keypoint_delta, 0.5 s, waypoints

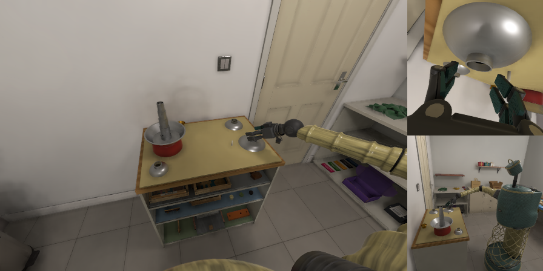R 293 550 739, -55 58 60, -74 -1 -67, 78. Base. Camera 630, 0 61 79, 100 0 0

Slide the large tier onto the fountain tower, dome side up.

R501515500500498501499498502 B500500500
